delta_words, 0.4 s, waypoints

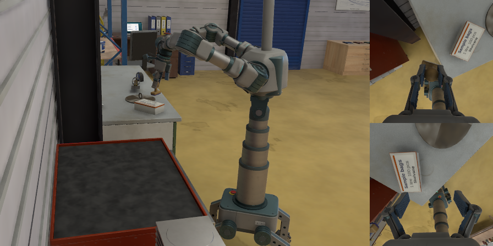R -111 540 2196, -1 100 -1, 55 1 83, 96. L -127 498 1958, -26 96 6, 24 1 97, 27. Base. Camera 1541, 1 34 94, 100 -4 0

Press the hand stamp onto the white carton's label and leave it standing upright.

R right 98 up 16 away 116 tipright 1 L left 36 down 30 away 143 tipaway 0 close 27 B500500500
